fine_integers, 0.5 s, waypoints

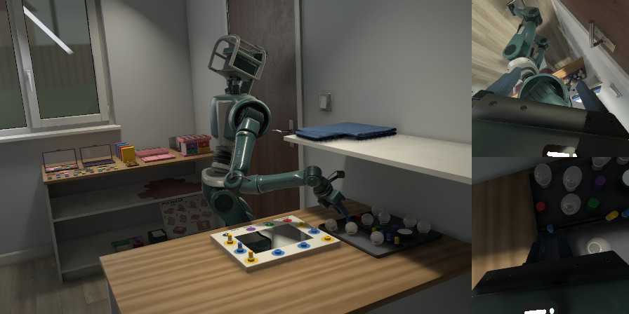R 326 -541 61, 61 18 -77, 30 -95 1, 24. L 101 362 418, 14 -57 -81, 84 -37 40, 110. Base. Camera -273 -1961 618, 14 97 -21, 99 -15 -6
32634,-54064,6056,-28402,-4400,-10172,2414,10148,36195,41755,21904,12772,-2327,11000,0,0,0

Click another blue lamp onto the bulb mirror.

35147,-53269,3253,-28388,-4356,-10211,2414,10132,36192,41759,21906,12773,-2321,11000,-5,0,2
